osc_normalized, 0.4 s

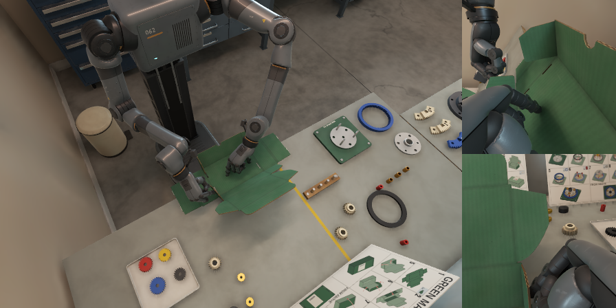R 601 -141 920, 21 59 -78, 91 -40 -6, 0, tips 23 44 80, 24 49 125, 6 44 75, -13 41 66. L 561 23 877, 26 -1 -97, -8 100 -3, 67, tips 17 10 122, 29 -102 125, 6 -44 75, -13 -40 67. Base. Camera 929 -283 1892, -39 27 -88, 55 83 2

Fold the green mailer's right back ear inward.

[0.019, 0.280, -0.047, -0.143, 0.062, -0.340, 1.00, 0.000, 0.000, 0.000, 0.001, -0.006, -0.009, 0.000, 0.000, 0.000, 0.000, 0.000, 0.000, 0.000, 0.000, 0.000, 0.000, 0.000, 0.000, -0.09, 0.000, 0.000, 0.000, 0.000, 0.000, 0.000, 0.000, 0.000, 0.000, 0.000, 0.000, 0.000, 0.000, 0.000, 0.000]
